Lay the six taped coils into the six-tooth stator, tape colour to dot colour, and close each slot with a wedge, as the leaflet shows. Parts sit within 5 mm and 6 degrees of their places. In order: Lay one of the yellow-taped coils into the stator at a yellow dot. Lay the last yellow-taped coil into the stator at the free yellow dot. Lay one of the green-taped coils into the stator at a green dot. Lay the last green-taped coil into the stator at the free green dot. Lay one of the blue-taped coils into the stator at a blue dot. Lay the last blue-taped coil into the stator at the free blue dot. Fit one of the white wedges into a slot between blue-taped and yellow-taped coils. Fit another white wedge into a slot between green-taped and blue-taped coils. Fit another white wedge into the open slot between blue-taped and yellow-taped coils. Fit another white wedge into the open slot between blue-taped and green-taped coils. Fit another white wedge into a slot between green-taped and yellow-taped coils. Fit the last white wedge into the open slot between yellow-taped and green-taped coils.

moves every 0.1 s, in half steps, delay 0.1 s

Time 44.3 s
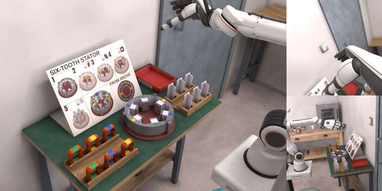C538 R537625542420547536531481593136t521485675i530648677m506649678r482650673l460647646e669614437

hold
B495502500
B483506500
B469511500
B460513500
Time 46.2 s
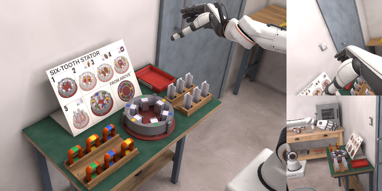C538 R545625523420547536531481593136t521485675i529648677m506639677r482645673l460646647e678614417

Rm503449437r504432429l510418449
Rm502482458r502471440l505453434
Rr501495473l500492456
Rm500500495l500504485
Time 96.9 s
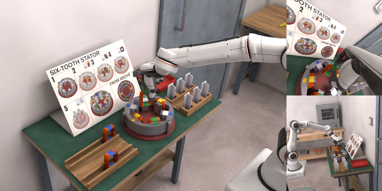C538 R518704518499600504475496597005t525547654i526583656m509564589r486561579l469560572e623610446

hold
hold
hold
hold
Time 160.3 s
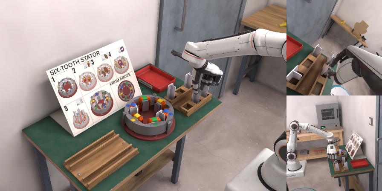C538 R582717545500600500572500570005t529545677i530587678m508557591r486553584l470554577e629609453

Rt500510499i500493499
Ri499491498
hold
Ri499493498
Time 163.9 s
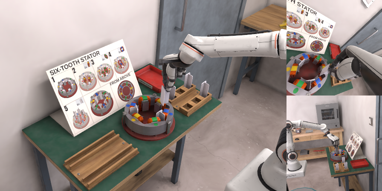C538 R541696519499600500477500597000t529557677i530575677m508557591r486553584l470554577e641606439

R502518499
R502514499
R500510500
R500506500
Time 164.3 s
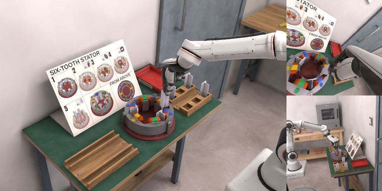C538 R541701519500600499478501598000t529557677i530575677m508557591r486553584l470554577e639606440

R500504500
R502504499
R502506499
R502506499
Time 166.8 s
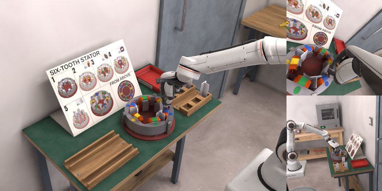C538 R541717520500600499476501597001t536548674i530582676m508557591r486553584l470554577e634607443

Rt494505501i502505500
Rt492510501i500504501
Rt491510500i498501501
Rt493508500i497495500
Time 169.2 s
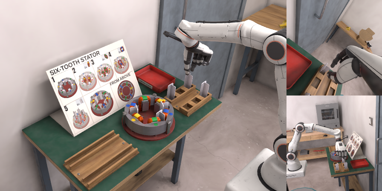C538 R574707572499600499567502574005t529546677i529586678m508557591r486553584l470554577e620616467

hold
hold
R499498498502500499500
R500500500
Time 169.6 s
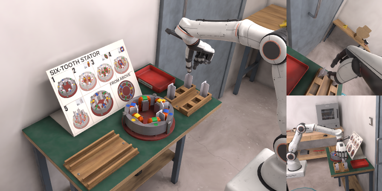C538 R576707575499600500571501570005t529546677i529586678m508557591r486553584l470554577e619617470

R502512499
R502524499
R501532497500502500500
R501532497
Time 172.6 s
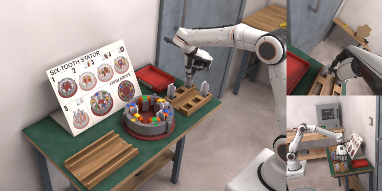C538 R576716575500600500572499570000t529558677i530577677m508557591r486553584l470554577e617619471

R499416498498496501500
R489418492500484500500
R477430483500470500500
R467454477500458500500
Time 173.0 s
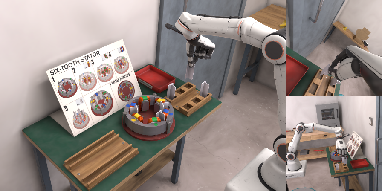C538 R575698574500600501568500574000t529558677i530577677m508557591r486553584l470554577e620615467

R462476473500450500500
R460492472500446500500
R459498470499446503500
R462500471499448503500
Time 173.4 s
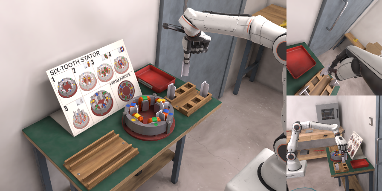C538 R567692569501600500537499593000t529558677i530577677m508557591r486553584l470554577e626611459

R462500471501446502500
R462500471500448504500
R462500471500448504500
R462500473499448503500
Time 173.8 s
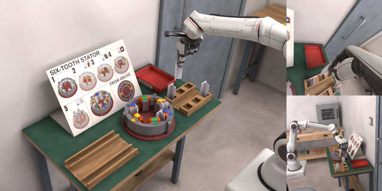C538 R557692562501600500498500600000t529558677i530577677m508557591r486553584l470554577e630609453

R461502473499448503500
R461502473498448505500
R462502471498448505500
R462500473500448504500
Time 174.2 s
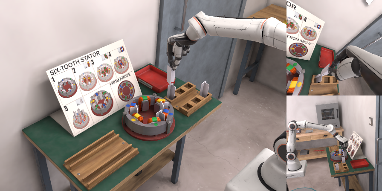C538 R548692556501600500459500591000t529558677i530577677m508557591r486553584l470554577e632608451

R462500473499448503500
R461502473497448504500
R461502473497448504500
R460502472497448504500
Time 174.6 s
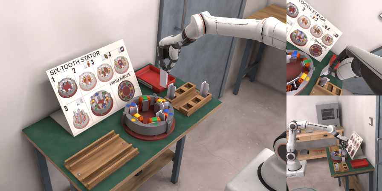C538 R539693550501600501426500568000t529558677i530577677m508557591r486553584l470554577e632609453

R462502471497448504500
R460504472497448504500
R460504472496446505500
R460504472495446503500
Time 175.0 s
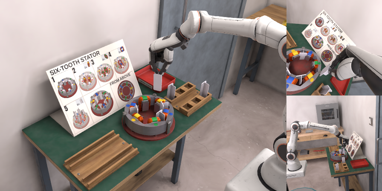C538 R530693544500600502406500533000t529558677i530577677m508557591r486553584l470554577e627611458

R460502472496448502500
R460504472496448502500
R461504469496446502500
R462504471496448502500
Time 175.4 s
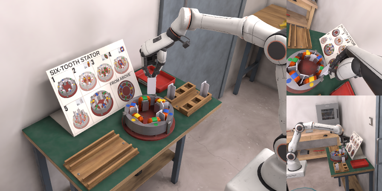C538 R521694538500600501400500493000t529558677i530577677m508557591r486553584l470554577e620616467

R460502472496448502500
R460504472496448500500
R460504472497448499500
R462504473497452499500
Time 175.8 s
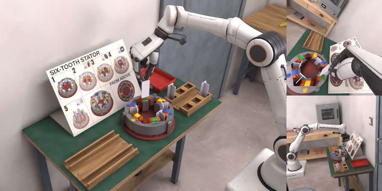C538 R512694532499600500411499454000t529558677i530577677m508557591r486553584l470554577e609624476

R469504476497458499500
R483504486497476499500
hold
hold
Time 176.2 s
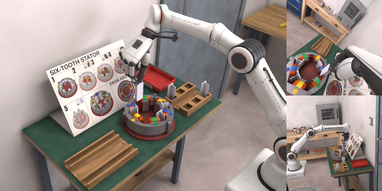C538 R505695527499600500429499430000t529558677i530577677m508557591r486553584l470554577e599635482

hold
hold
hold
R506502503496504502500
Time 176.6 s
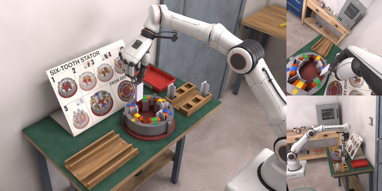C538 R505695527499600499428499430000t529558677i530577677m508557591r486553584l470554577e599635482

R510506506493506504500
R507508505
R503510501
R501516497
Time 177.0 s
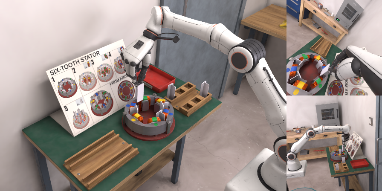C538 R506697528498600496427496432000t529558677i530577677m508557591r486553584l470554577e600635483

R504518498
R504512498
R502508499501500502500
R504504498
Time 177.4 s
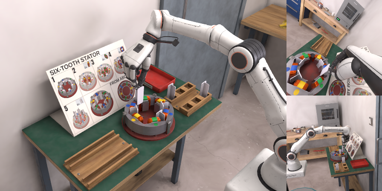C538 R506701528498600496427496432000t529558677i530577677m508557591r486553584l470554577e600635483

R505502497
R504502498
R502506499
R502508499
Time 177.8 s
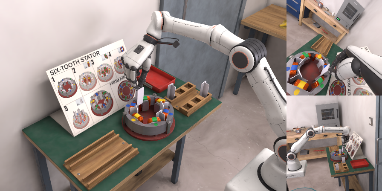C538 R506702528497600497427495432000t529558677i530577677m508557591r486553584l470554577e601634482

R502506499
hold
hold
R503498501
hold
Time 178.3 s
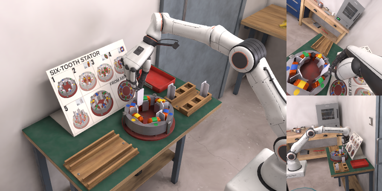C538 R506703528497600496427495432000t529558677i530577677m508557591r486553584l470554577e601634482

hold
R502498499
R502510499
R502530499500502500500
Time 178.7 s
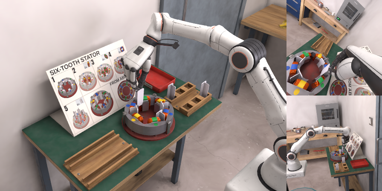C538 R506703528497600497427495432000t529558677i530577677m508557591r486553584l470554577e601634483

R504544498
R504546500500504500500
R503538501
R503528501
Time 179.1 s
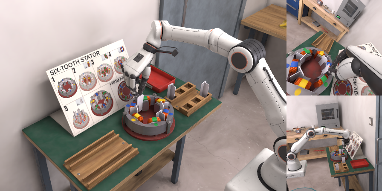C538 R506713528498600496425496434000t529558677i530577677m508557591r486553584l470554577e600635483

R502516499
hold
hold
hold
hold
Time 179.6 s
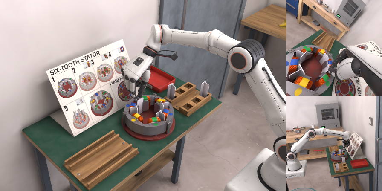C538 R506716528497600496425496434000t529558677i530577677m508557591r486553584l470554577e600635483

Rt503489500i500506500
Rt507491499i499506500
Rt509492498i498506500
Rt506487500i500506500
Rt502485501
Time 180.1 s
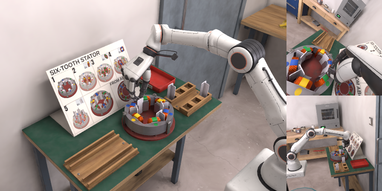C538 R506716528497600496425496434000t534551675i529582677m508557591r486553584l470554577e600635483

Rt498488503i501502500
Rt495500502
R504504500t492510501
Rt489511500
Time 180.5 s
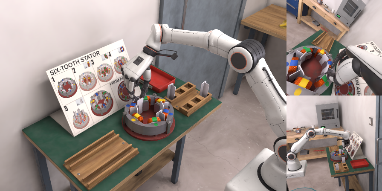C538 R506716528497600497425496434008t534542676i529586677m508557591r486553584l470554577e600635483

R502506499498500501500t490510500
R502504499t495507500
Rt505498501
Rt509491501
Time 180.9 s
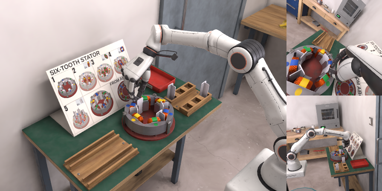C538 R506716528497600496425495434000t522556676i529586677m508557591r486553584l470554577e600635483

Rt510488500
R503488501t510490499
R503468501t508488499
R519452510t503489500
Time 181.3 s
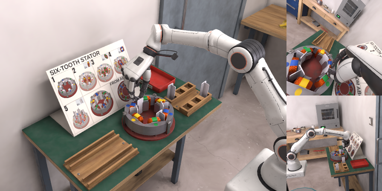C538 R506715528497600496425495434003t533547676i529586677m508557591r486553584l470554577e600635483

R547452524502498499500t496497501
R572468541t493504501i501500501
R588486550502498499500t493507501
R596498555501496497500
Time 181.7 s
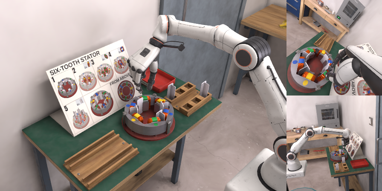C538 R515707533497600497426496433010t533541677i530586677m508557591r486553584l470554577e605632483

R596500555501496497500
R592500553503496496500
R591500551502496495500
R578500544
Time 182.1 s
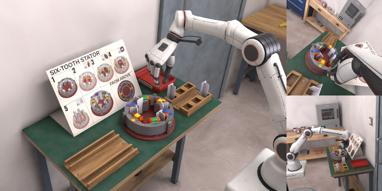C538 R535706545497600499427497431005t529545677i530586678m508557591r486553584l470554577e613630487

R555500530501498497500
R532500517
R514500506
hold
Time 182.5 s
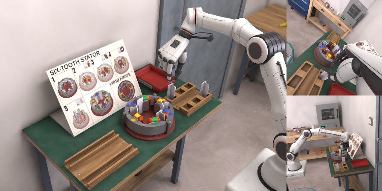C538 R548706553498600500428498430005t529545677i530586678m508557591r486553584l470554577e617630489

R499500498501500497500
hold
R502498499
R504506498
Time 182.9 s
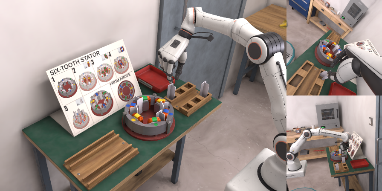C538 R548707553499600500428499430005t529545677i530586678m508557591r486553584l470554577e617630490

R502518499
R502530499
R502534499
R502532499
